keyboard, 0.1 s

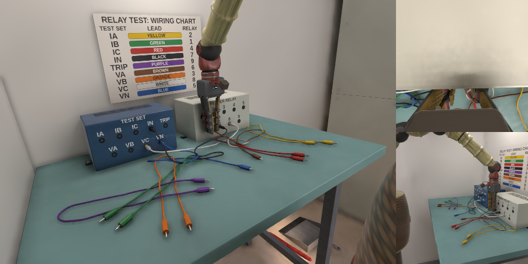R 37 254 792, -1 100 1, 84 0 54, 22. Base. Camera 309, -2 32 95, 100 7 0

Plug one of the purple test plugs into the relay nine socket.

> d2 r3 s2
